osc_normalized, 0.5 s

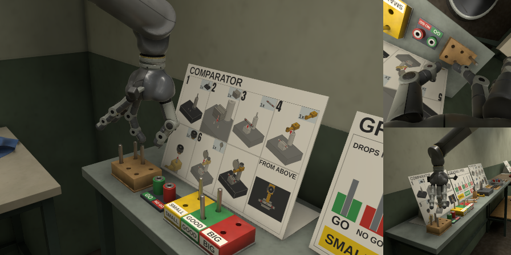R 586 88 134, -5 5 -100, -66 75 7, 24, tips 0 -25 176, 30 124 157, 0 22 179, -30 125 157. Camera 299 -718 481, 42 84 -36, 90 -44 1

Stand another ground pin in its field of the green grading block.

[-0.027, 0.277, -0.006, -0.005, 0.003, 0.045, 0.68, 0.000, 0.000, 0.000, 0.000, 0.000, 0.000, 0.000, 0.000, 0.000, 0.000, 0.000, 0.000]
